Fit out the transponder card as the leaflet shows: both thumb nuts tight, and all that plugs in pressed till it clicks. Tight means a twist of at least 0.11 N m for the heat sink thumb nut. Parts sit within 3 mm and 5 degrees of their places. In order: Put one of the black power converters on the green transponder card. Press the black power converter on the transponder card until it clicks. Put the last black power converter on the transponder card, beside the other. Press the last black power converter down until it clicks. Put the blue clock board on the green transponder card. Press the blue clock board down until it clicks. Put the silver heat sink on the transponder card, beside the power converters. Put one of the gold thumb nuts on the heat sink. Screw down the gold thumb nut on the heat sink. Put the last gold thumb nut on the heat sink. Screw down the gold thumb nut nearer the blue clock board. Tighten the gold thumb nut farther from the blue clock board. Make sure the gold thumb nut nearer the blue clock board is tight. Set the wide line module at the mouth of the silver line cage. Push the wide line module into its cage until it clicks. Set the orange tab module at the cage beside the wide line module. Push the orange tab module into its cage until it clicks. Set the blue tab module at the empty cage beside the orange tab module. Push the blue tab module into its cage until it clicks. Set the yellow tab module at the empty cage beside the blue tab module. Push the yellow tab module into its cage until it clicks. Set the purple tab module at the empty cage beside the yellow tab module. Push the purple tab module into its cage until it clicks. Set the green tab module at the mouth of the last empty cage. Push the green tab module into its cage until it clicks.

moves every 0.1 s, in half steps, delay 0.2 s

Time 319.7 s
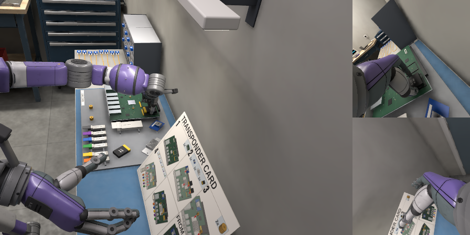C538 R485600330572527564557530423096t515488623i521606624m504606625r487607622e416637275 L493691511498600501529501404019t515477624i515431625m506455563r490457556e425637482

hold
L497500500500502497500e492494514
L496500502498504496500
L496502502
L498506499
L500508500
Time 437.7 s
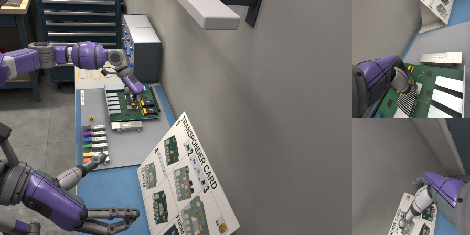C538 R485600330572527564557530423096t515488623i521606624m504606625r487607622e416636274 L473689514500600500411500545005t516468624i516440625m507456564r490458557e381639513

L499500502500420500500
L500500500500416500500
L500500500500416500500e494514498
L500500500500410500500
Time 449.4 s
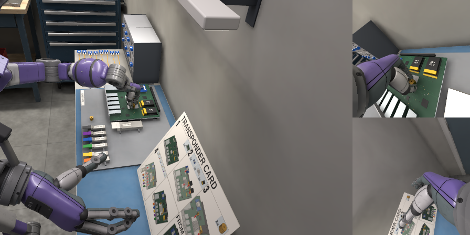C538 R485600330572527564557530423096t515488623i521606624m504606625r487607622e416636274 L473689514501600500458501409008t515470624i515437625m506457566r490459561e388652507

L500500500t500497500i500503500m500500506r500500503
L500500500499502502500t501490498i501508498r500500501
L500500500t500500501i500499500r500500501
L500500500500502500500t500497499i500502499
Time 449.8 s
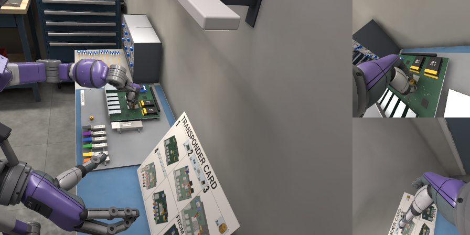C538 R485600330572527564557530423096t515488623i521606624m504606625r487607622e416636274 L473689514500600500458500409006t515469624i516438625m506457573r490460565e388652507

L502500501500516500500t502479492i503520492m500499498r500500498
L502500501500554500500t505462480i507536481m500500497r500500497e458480522
L500500500500586500500t507455471i510542471m500500497
L500500500498602499500t507456472i509540473m500500497r500500497
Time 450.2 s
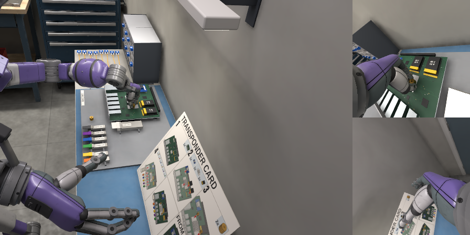C538 R485600330572527564557530423096t515488623i521606624m504606625r487607622e416636274 L473690514499600500448500414001t515465624i516441624m506456573r490460565e384650509

L500498500498606499500t507459475i509539475m500500497r500500497
L501498498498602499500t506462478i508537478m500500497e472468515
L503498500498594499500t504468484i506532483m500500497r500500497
L501498498498588499500t503474488i505527488m500500497
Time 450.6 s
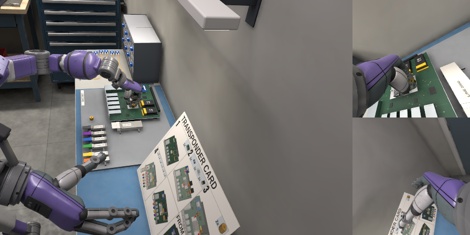C538 R485600330572526564557530424096t515488623i521606624m504606625r487607622e416637274 L473690514499600500404499473000t515463623i516441624m507456569r490460561e375643513

L501498498500590497500t503480492i504521492m500500497r500499497
L501498498500576497500t502486495i502515495m500500497
L501498496500540500500t503490497i499510496m500500497r500499498
L501498496500512500500t506494498i494505497m500499498r500499499
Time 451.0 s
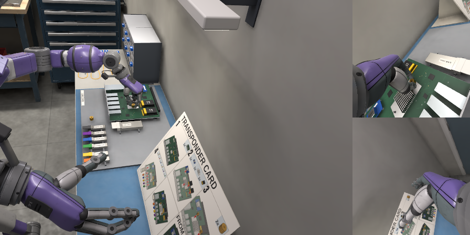C538 R485600330572527564557530423096t515488623i521606624m504606625r487607622e416636274 L473689514500600500407500536000t513464623i523442625m507456565r490459558e380644512

Lt507494499i498502499r500499499
Lt506493498i499503499r500499500
Lt502495499i500503500
L500500497502498501500t498499500i501501500r500501500
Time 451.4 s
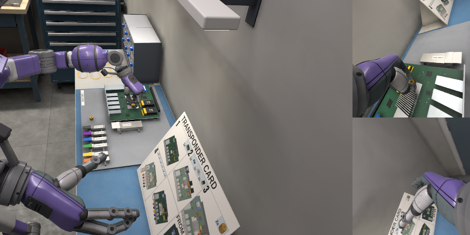C538 R485600330572527564557530423096t515488623i521606624m504606625r487607622e416636274 L473689514501600500411501546004t515467624i516441624m507455563r490458556e381645512

L501500498502480501500t497501500i501500500r500501500
L500502500499446502500t499501499i501499499
L500502500499420502500t499500499
L500500500500410500500m500501500e472502505
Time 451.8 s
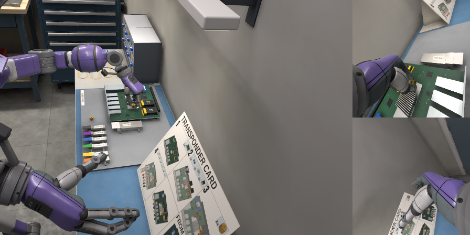C538 R485600330572527564557530423096t515488623i521606624m504606625r487607622e416636274 L473689514500600500407500536006t514468624i517440625m507455563r490459556e378644513

L500500500501408498500e489524495
L500500500500404500500t502498500i498498501m500501511r500501510
L500500503500396500500t503488497i500508498m500500509r500501508
L500500503500392500500t504479493i502518493m500499504r500500503
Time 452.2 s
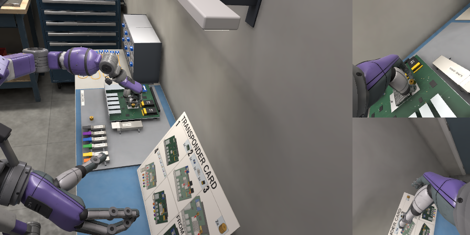C538 R485600330572527564557530423096t515488623i521606624m504606625r487607622e416636274 L473690514499600500404499470006t513468624i517439624m507456563r490459557e376647512

L500500500500390500500t501504501i499497501m499500502r500500503
L500498500502422501500t501506501m499500502e560516474
L500498500502468501500t501507502i499494502m500501503
Lt500504501i499497501m500500502
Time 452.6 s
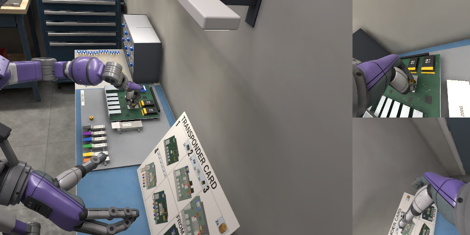C538 R485600330572527564557530423096t515488623i521606624m504606625r487607622e416636274 L473689514501600499452500412004t515467624i516439625m506457571r490460564e388653507

Lt500501500i500499500
Lt500496499i500503499
Lt500490498i501509498r500500499
L502502501500502500500t502474491i504525490m500500498r500500497
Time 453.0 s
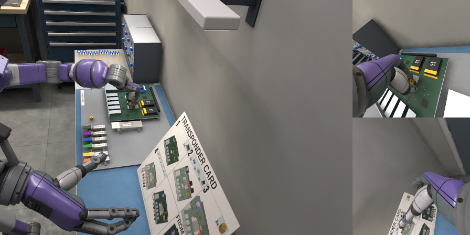C538 R485600330572527564557530423096t515488623i521606624m504606625r487607622e416636274 L473689514500600500458500409011t515472625i515435626m506457574r490460566e389653506

L500502500500504500500t506458477i509540476m500500497
L500500500500504500500t508451467i511545466m500500497r500500497
L500500500500532500500t507455471i510542471m500500497r500500497
L499500502500572500500t506458474i509540473m500500497r500500497
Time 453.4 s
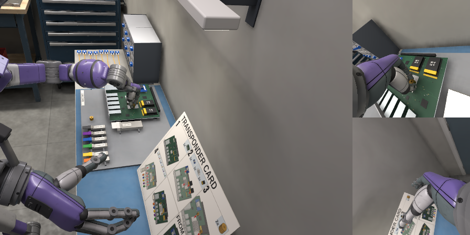C538 R485600330572527564557530423096t515488623i521606624m504606625r487607622e416636274 L473690514500600500457500410001t515465623i516442624m506457572r490460564e388653506

L494500505500596500500t501474484i507533479m500500497r500500497
L497498500500608500500t494517507i499494503m500500499r500500499
L500498500500602500500m500501504r500500506e462466519
L499500502498594499500m500501504r500500506
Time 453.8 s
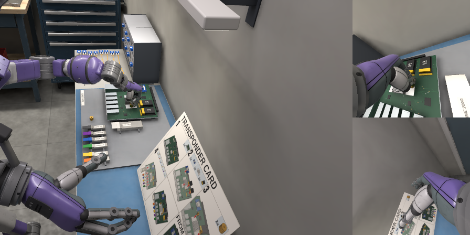C538 R484599330572526564557530424096t515488623i521606624m504606625r487607622e416636274 L473690514499600500416499446000t522450618i517445623m506456568r490460560e377648512

L495502507498592499500t493514504
L494504508500566500500t492514503m500500502
L496504509501528498500t489516503m500499502
Lt487517503
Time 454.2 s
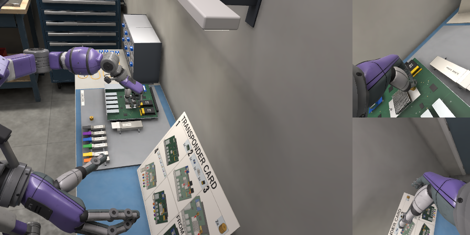C538 R485600330572526564557531424096t515488623i521606624m504606625r487607622e416636274 L474689513500600500401500512000t523458622i516440626m506457572r490460566e377645513

Lt485518503
L499500502500500500500t484518503
Lt483518502
L500502507t484513500
